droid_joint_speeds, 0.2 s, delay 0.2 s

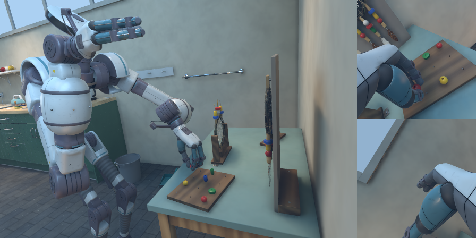R joints 68 14 4 132 19 -82 101, 740 -226 596, 73 68 3, 68 -72 -9, 119, tips 21 -14 152, 30 130 154, 6 130 155. L joints 71 34 -59 117 23 -87 58, 678 33 76, 0 0 -100, -100 9 0, 10, tips 22 -43 153, 34 -72 155, 9 -74 155. Torso joints 424. Base. Camera 1161 -660 501, -58 77 -25, 81 57 -13

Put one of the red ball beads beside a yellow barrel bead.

[0.00, 0.00, 0.00, 0.00, 0.00, 0.00, 0.00, 0.00, 0.000, 0.000, 0.000, 0.000, 0.000, 0.000, 0.000, 0.000, 0.000, 0.10, 0.24, 0.25, 0.27, 0.28, -0.24, 0.00, 1.00, 0.000, 0.000, 0.000, 0.000, 0.000, 0.000, 0.000, 0.000, 0.000, 0.001, 0.000, 0.000, 0.00]
